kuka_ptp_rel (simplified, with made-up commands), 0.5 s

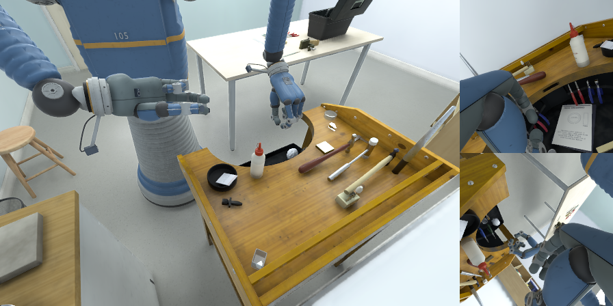R joints 112 -7 33 74 -123 61 -61, 621 315 502, 20 98 0, -89 18 -42, 40, tips 26 42 197, 41 108 200, 11 108 200, -18 64 106. L joints 121 36 -41 127 -42 73 17, 420 645 242, 26 -2 -96, -91 -33 -24, 4, tips 30 -53 177, 32 -97 179, 11 -70 119, -18 -65 106. Torso joints 324. Camera 1114 358 826, -69 6 -72, 10 100 -1

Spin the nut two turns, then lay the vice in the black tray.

R: PTP_REL {A1 -0.05, A2 -0.04, A3 -0.02, A4 -0.12, A5 -0.02, A6 0.05, A7 0.07}
R: GRIP(40.5)
L: PTP_REL {A1 1.95, A2 -0.49, A3 -2.17, A4 2.22, A5 -0.64, A6 1.93, A7 -0.36}
L: GRIP(4.1)
